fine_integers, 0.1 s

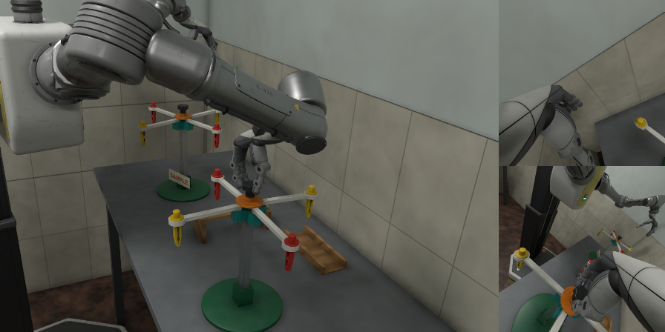R 322 -518 312, -1 0 -100, 0 100 0, 24, tips 15 29 134, 26 68 135, 6 71 135, -11 45 61. L 658 229 432, 0 0 -100, -100 0 0, 104, tips 9 10 133, 25 -112 135, 7 -113 135, -11 -113 131. Base. Camera -200 -1175 705, 57 72 -39, 80 -60 5
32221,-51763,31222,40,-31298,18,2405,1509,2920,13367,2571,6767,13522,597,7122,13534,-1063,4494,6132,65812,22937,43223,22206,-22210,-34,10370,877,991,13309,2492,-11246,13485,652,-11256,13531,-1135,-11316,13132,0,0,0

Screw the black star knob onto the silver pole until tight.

32137,-51815,31228,-8103,-30395,17,928,1610,5322,12565,2364,5597,13135,577,5722,13003,-1062,4664,6051,65851,22970,43202,22202,-22204,-27,10370,877,991,13309,2492,-11246,13485,652,-11256,13531,-1135,-11316,13132,4,-21,0
